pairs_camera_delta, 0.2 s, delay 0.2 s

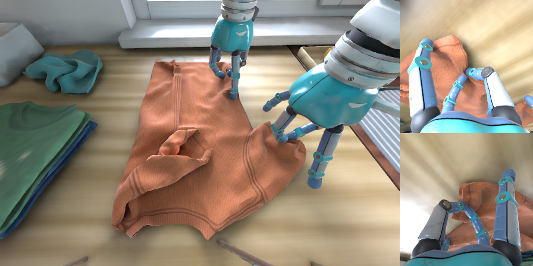R 154 8 255, -6 58 82, -98 11 -15, 0, tips 0 -7 121, 81 0 120, 0 4 119, -75 0 122. L 64 -150 370, -2 53 85, 99 -13 11, 0, tips 0 8 121, 76 0 122, 0 -5 119, -77 0 121. Base. Head 0 56. Camera 239, 0 -56 -83

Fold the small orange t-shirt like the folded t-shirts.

R: position x=-7 y=-15 z=-23 rotation rx=+0.0 ry=+0.0 rz=+0.0 thumb thumb_x=+0 thumb_y=+12 thumb_z=-8 index index_x=+5 index_y=+0 index_z=-3 middle middle_x=+0 middle_y=-16 middle_z=-12 ring ring_x=-1 ring_y=+0 ring_z=+0 | L: position x=-4 y=-8 z=-9 rotation rx=+0.1 ry=+0.0 rz=+0.0 thumb thumb_x=+0 thumb_y=-12 thumb_z=-8 index index_x=+1 index_y=+0 index_z=+0 middle middle_x=+0 middle_y=+16 middle_z=-11 ring ring_x=+1 ring_y=+0 ring_z=+0
